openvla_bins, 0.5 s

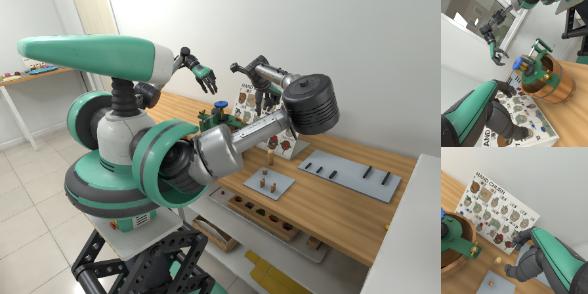R 166 -143 957, -2 80 60, 65 -44 62, 38, tips 15 21 124, 23 73 125, 6 74 125, -10 40 66, -21 39 60. L -53 -281 1231, 45 78 44, -48 -20 85, 76, tips 16 -1 124, 24 -93 126, 6 -92 125, -10 -40 66, -21 -39 60. Base. Camera 669, -9 -85 -52

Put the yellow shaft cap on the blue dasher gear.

201 184 81 130 218 177 89 128 129 128 128 126 128 128 126 128 128 129 128 128 128 128 128 128 128 128 128 128 202 128 128 128 128 128 128 128 128 128 128 128 128 128 128 128 128 128 128
